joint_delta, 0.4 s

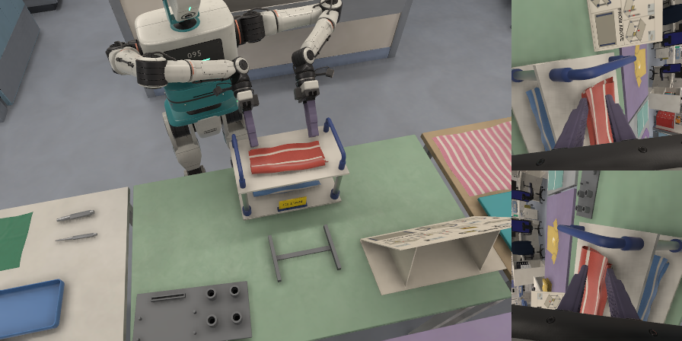R joints 114 -15 -106 102 -117 93 36, 454 103 233, 80 -8 -60, -59 8 -80, 32. L joints 113 92 -115 138 -130 49 -37, 485 308 232, 79 -15 -60, 59 -8 80, 32. Torso joints 389. Base. Camera 1195 -90 1142, -56 15 -81, 32 95 -5

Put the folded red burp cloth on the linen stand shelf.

R528550624473632518395528 L583457620457794702384528 B500500500
